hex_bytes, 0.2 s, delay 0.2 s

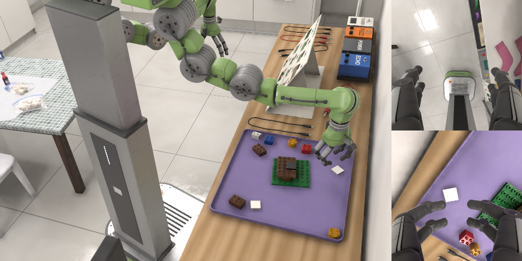R 387 1019 1024, -1 100 0, -93 -1 -36, 35, tips 18 -25 131, 18 26 131, -18 26 131, -18 -25 131. L -7 961 1755, 0 100 0, 79 0 -61, 126, tips 18 74 147, 18 -74 147, -18 -74 147, -18 74 147. Base. Camera 1068, -6 64 77, 100 9 0

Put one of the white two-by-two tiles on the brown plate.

8017FF80680E8027E0B8F800800800800800800800800800800800800800800800800800800000800800800800800800800800800800800800800800800
